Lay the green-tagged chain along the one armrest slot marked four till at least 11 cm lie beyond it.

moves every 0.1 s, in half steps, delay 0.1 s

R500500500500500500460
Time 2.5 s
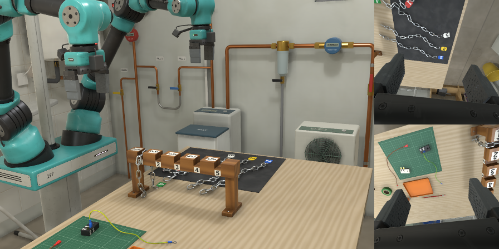C514 R434545507500600500551500586094 L512537625500600501551500586094

R502504503500496500460
R504510507500488500460
R511522514500476500460
R518534524500462500467
R523542533500450500500
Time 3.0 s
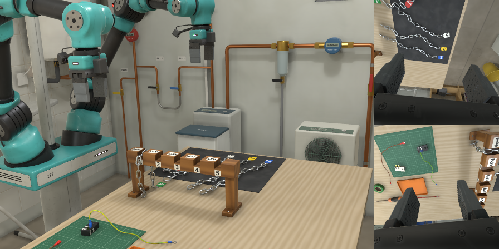C514 R436548509500600500539500592057 L512537625500600501551500586094

R524548535500444500500
R527552535500442500500
R528550537500442500500
R526552538500442500500
R525552536499442498500
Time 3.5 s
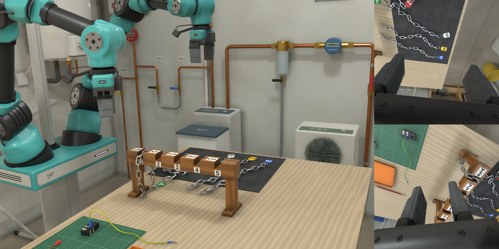C514 R444563520499600500480500598038 L512537625500600501551499586094

R526552538499440498500
R526550538500440500500
R528554537500442500500
R528556537502442499500
R527562540500444500500
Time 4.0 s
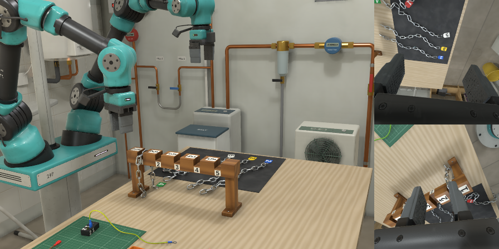C514 R451578530500600500430500571038 L512537625500600501551499586094

R526564538500450500500
R521556529500464500500
R512536516500478500500
R505520508500488500500
R502508503
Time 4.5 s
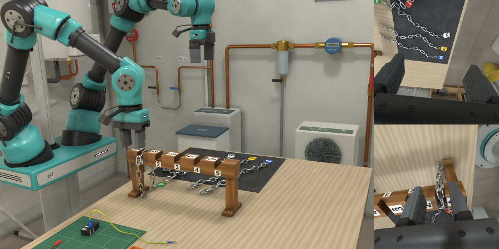C514 R456591537499600500412500547038 L512537625500600501551499586094

hold
hold
R501512502501502497500
R502526503
R501534502500502500500
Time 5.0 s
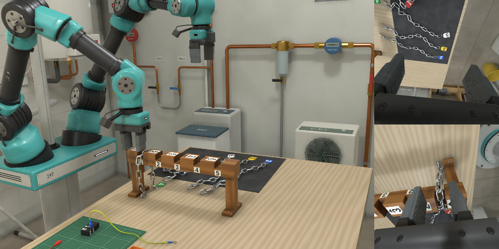C514 R456593537501600500412501547038 L512537625500600501551500586094

R500538500
R500542500
R500544500
R500538500
R500530500500500500462
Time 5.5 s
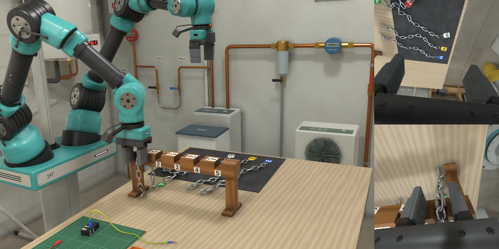C514 R456604538500600500412500548038 L512537625500600501551500586094

R500520500
R500510500
R500502500
hold
hold
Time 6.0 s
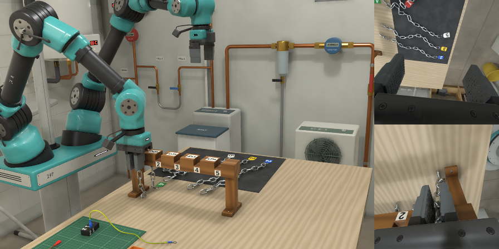C514 R456608538500600500412500548014 L512537625500600501551500586094

hold
hold
R500490500
R500476500
R500452500
R500434500
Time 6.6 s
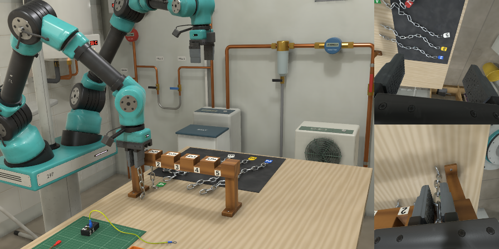C514 R456604538500600500412500548014 L512537625500600501551500586094

R503418498
R511414495
R521424492
R535446488
R549470481
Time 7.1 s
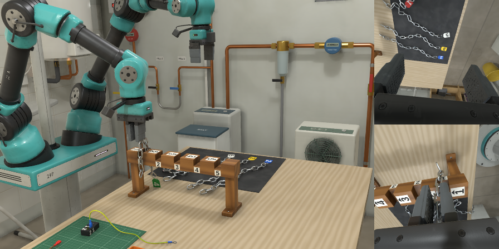C514 R460583536500600500412500548014 L512537625500600501551500586094

R561488476
R575496470
R587498465
R590500463
R587500465
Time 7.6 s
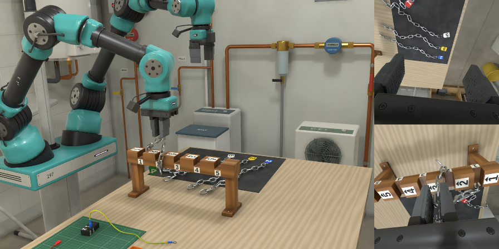C514 R480580528500600500412499548014 L512537625500600501551499586094

R580500469
R570500473499498498500
R555500478
R542500483
R529500489
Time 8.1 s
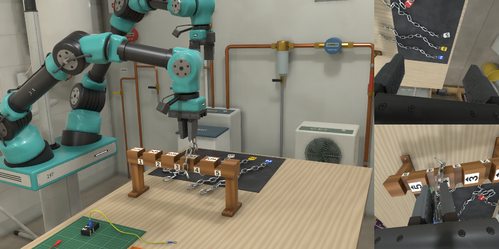C514 R498580521500600500412500547014 L512537625500600501551499586094

R516500495
R507498496
R502500499
hold
hold
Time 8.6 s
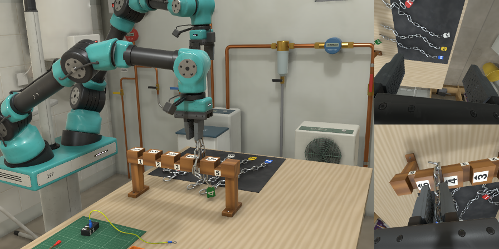C514 R501580519500600500412500547014 L512537625500600501551500586094

hold
hold
hold
hold
hold
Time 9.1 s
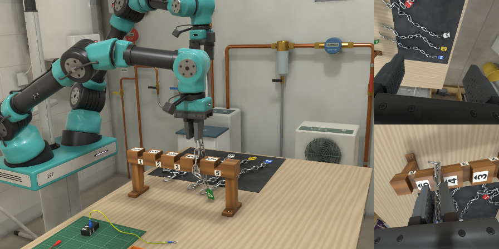C514 R501580519500600500412500547014 L512537625500600501551500586094

hold
hold
hold
hold
hold
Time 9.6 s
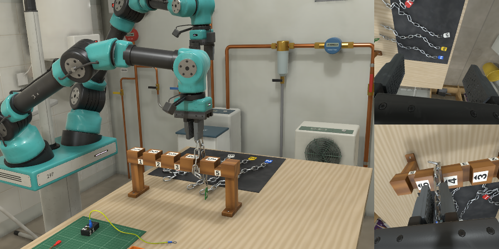C514 R501580519500600500412500547014 L512537625500600501551500586094

hold
hold
hold
hold
hold
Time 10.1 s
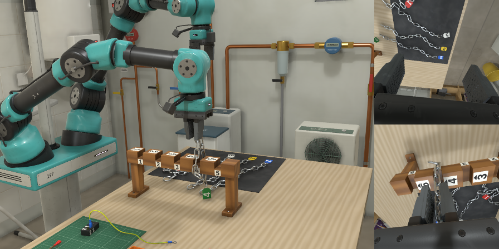C514 R501580519500600500412500547014 L512537625500600501551500586094

hold
hold
hold
hold
hold
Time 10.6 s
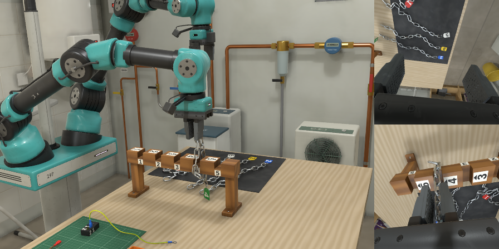C514 R501580519500600500412500547014 L512537625500600501551500586094

hold
hold
hold
hold
hold
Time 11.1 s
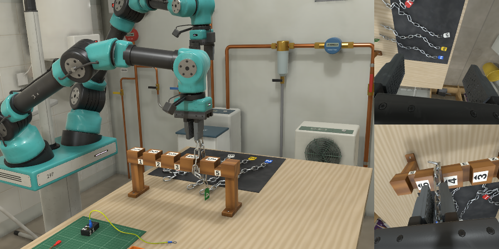C514 R501580519500600500412500547014 L512537625500600501551500586094

R499510494
R494522487
R490538480
R486548478
R488554481
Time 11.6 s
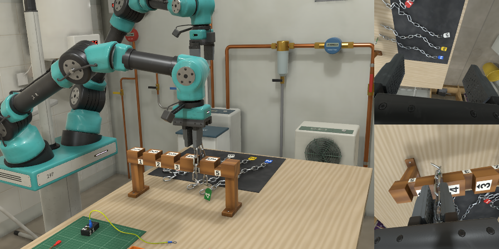C514 R500586516500600500412500547014 L512537625500600501551500586094

R494548490
R500546496
R499544498
R499542498500502500500
R500540500
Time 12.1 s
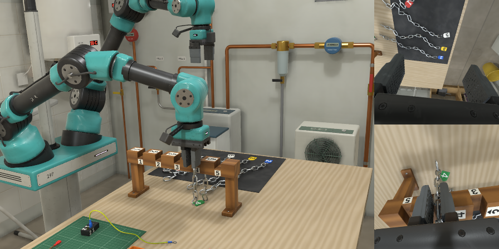C514 R498600514500600500412500547014 L512537625500600501551500586094

R500534500
R500526500
R500514500
hold
hold
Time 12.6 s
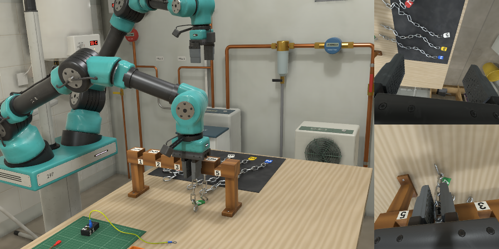C514 R498607514500600500412500548014 L512537625500600501551500586094

hold
R500500500500500500528
R499500498
R495494492
R491482482
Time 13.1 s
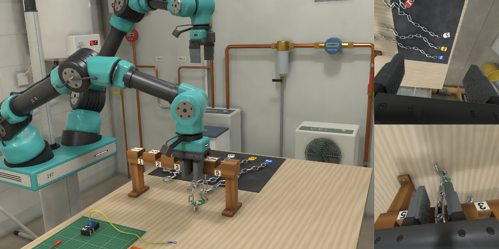C514 R498607514500600500412500548031 L512537625500600501551500586094

R484464470
R477450460
R476434454
R477424455
R479422459
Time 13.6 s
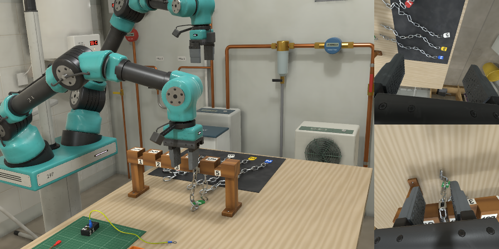C514 R493593504500600500412500548042 L512537625500600501551500586094

R482432464
R486454473
R490472485
R496488493
hold
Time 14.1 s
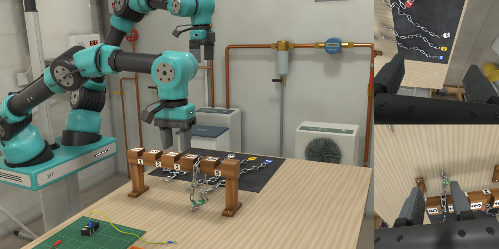C514 R489579497500600500412500548042 L512537625500600501551500586094

hold
hold
hold
hold
hold
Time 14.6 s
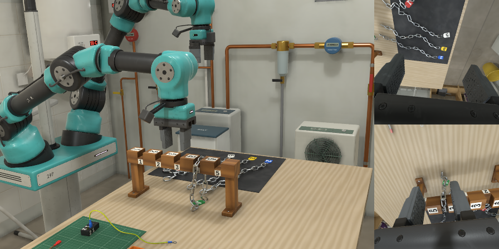C514 R489579497500600500412500548042 L512537625500600501551500586094

hold
hold
hold
hold
hold
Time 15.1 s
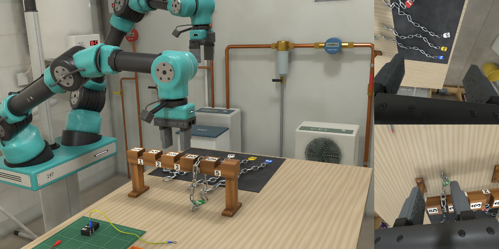C514 R489579497500600500412500548042 L512537625500600501551500586094

done
